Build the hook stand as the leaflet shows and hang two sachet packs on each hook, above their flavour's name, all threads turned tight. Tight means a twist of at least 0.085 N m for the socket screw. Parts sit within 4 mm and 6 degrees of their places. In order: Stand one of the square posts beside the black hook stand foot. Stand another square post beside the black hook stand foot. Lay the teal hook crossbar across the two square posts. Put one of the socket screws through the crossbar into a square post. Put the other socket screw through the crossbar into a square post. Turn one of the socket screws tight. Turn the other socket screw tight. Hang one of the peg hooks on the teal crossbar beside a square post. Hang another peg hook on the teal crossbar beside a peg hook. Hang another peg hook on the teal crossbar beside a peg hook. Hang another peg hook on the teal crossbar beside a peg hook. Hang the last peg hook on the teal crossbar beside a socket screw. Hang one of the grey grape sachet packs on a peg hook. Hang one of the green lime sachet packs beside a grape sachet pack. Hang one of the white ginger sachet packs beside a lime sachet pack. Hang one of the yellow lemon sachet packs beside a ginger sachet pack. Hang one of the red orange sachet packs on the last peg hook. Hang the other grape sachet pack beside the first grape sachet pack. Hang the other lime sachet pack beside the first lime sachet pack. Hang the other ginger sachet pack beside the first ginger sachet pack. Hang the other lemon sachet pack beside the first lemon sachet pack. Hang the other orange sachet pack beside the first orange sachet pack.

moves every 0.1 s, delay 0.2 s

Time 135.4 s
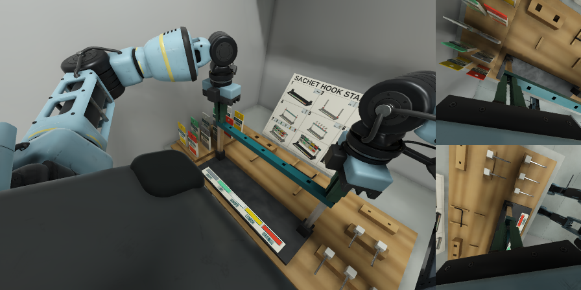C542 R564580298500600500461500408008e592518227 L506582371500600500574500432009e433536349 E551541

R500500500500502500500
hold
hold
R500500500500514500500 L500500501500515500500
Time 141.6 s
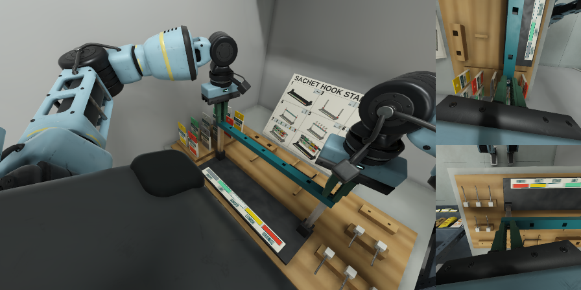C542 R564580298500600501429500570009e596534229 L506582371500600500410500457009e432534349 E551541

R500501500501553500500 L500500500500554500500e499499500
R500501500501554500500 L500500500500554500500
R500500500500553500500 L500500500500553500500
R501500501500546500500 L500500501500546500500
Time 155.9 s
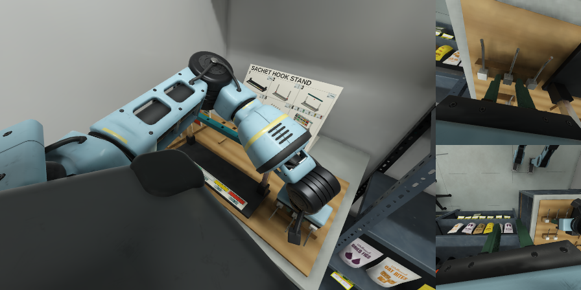C542 R591562244500600501414500551032e617525173 L561622309523594525427500568032e498537343 E551541

hold
L500500500500500500468
hold
hold
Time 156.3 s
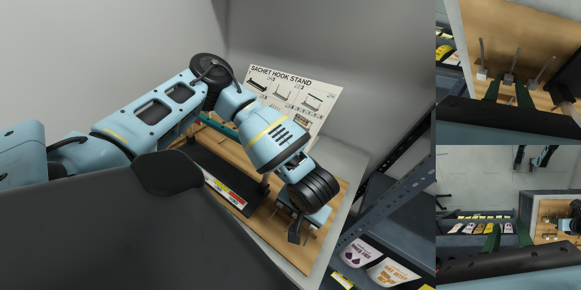C542 R591562244500600501414500551032e617525173 L562623310523594525427500568032e498537343 E551541

L499500500
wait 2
L499495500
L499489500
L499486500
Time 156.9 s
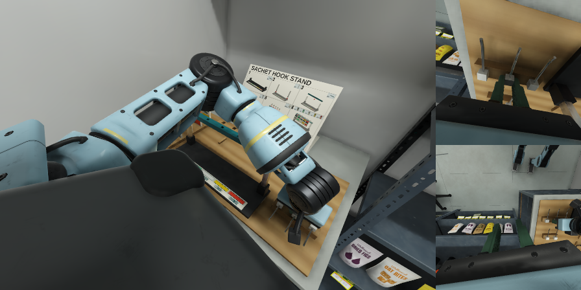C542 R591562244500600501414500551032e617525173 L562623310523594525427500568017e498537343 E551541

L498484498
L494476488e500483497
L490465480e499475496
L490458487
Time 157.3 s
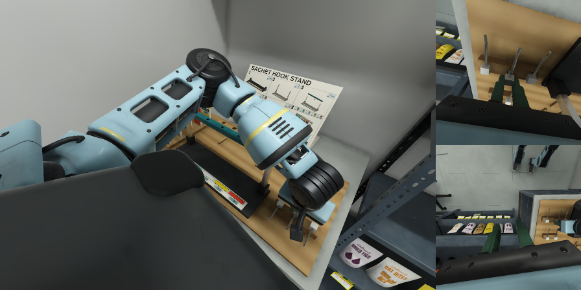C542 R591562244500600501414500551032e617525173 L561618309523594524427500568017e496535343 E551541

L490453501
L490451510
L489451511e473474503
L489452511e474475501
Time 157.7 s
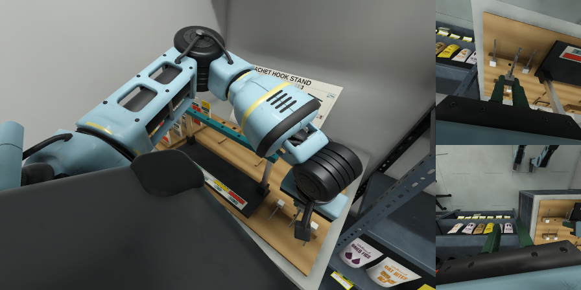C542 R591562244500600501414500551032e617525173 L557600305523594525427500568017e492524343 E551541

Re500498499 L487453512e471480502
L481462520e464488505
L473475529e456498509
L470484536
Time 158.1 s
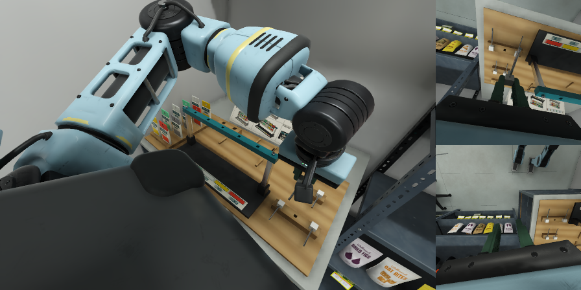C542 R591562244501600501414500551032e617525173 L552579310524594524427501568017e480514344 E551541

L467496538
L466500539
L466500539
L466500538e451519500
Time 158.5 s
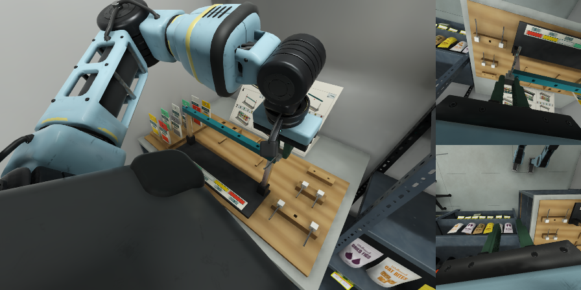C542 R591562244500600501414500551032e617524173 L540571324523594524427501568017e459516348 E551541

L466500538e454518496
L467500539
L467500539
L466499539
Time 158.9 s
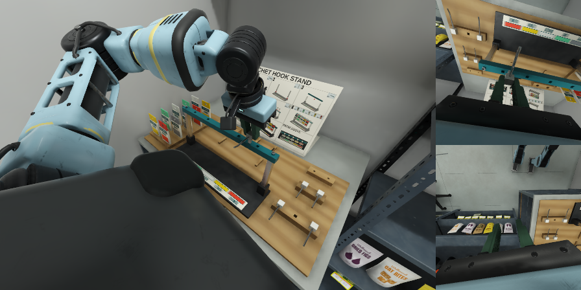C542 R591562244500600501414500551032e617524173 L525571341523594524427501568017e438525348 E551541

L466500538
L466501538
L466500538
L466500539
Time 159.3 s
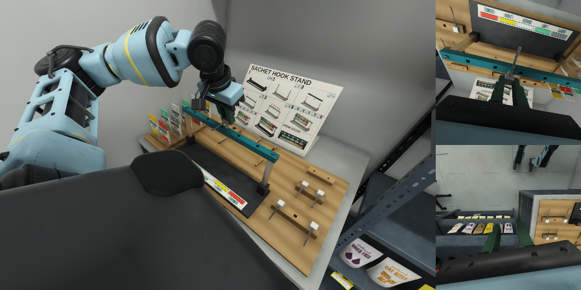C542 R591562244500600501414500551032e617524173 L510571357523594524427501568017e421535345 E551541

L466500539
L466500538
L467501536
L475508528
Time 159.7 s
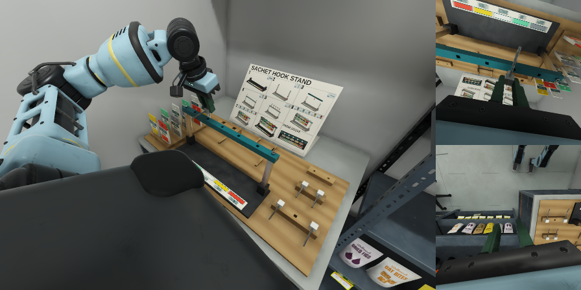C542 R591562244500600501414500551032e617524173 L495571374523594524427501568017e412543340 E551541

L484513519
L493510509
L498504503
L500500500
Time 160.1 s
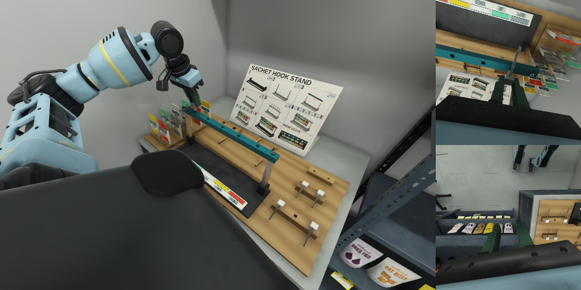C542 R591562244500600501414500551032e617524173 L483575386523594524427501568017e407546337 E551541

hold
hold
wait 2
L501500499
hold
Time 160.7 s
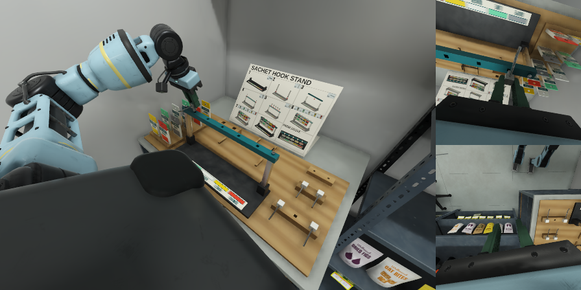C542 R591562244500600501414500551032e617524173 L483575387523594524427500568017e407546336 E551541

hold
hold
L500501500500501501500
L501502499
L501503500
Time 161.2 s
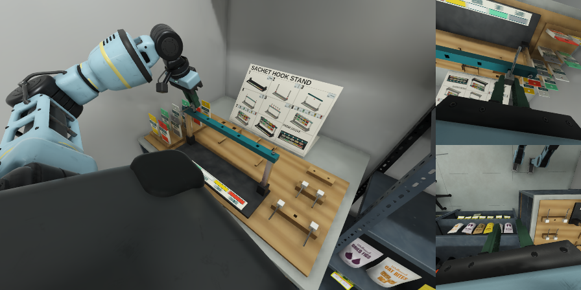C542 R591562244500600501414500551032e617524173 L483575387523594524427500568017e407546337 E551541

L500504500
L500504500
L500504500
L500506500
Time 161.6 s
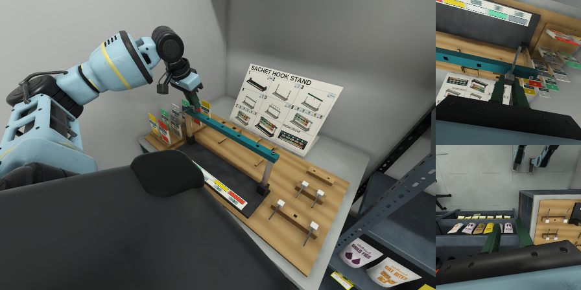C542 R591562244500600501414500551032e617524173 L483577387522594524428500569017e407546337 E551541

L500509500
L500509500
L500506500
hold
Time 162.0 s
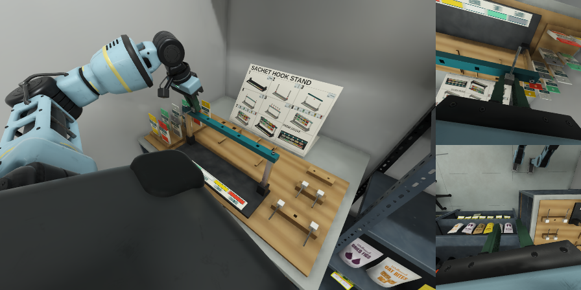C542 R591562244500600501414500551032e617524173 L483580387522595524428500569017e407547336 E551541

hold
L500502500500500501513
hold
hold
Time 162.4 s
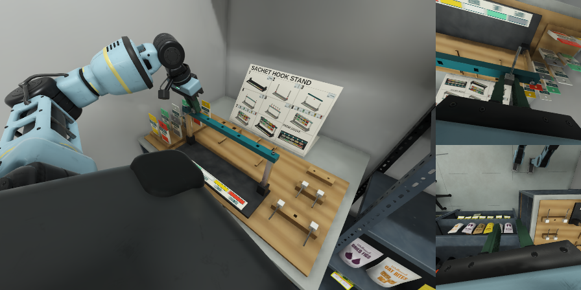C542 R591562244500600501414500551032e617524173 L483580387522594524427499569017e406547336 E551541

hold
hold
hold
L501492498
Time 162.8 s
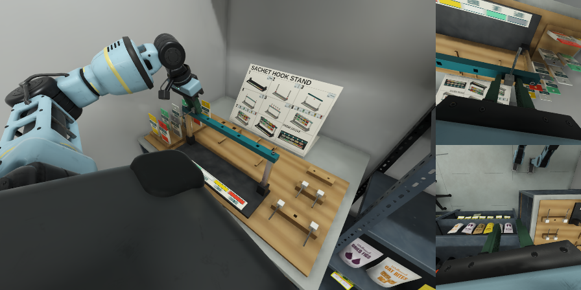C542 R591562244500600501414500551032e617524173 L483581387522595524428499569030e407547336 E551541

L502476495
L510470485
L522479472
L530491463
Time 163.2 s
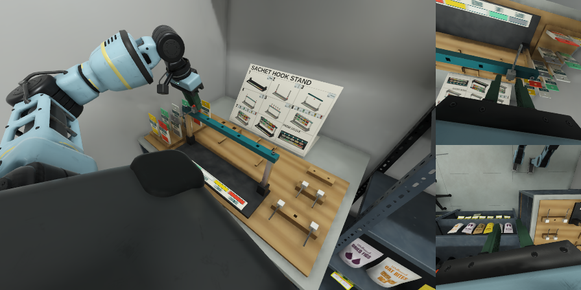C542 R591562244501600501414500551032e617524173 L484574385522595524427499569030e407546337 E551541

L534497461
L535499460
L536500460
L536501460e526484513
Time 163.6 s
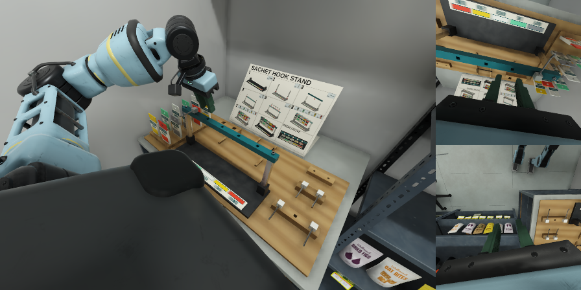C542 R591562244500600501414500551032e617524173 L497570369521595525427499569030e413542340 E551541

Re500499499 L535500461e529480512
L535500460e534478511
L535501460
L536499460
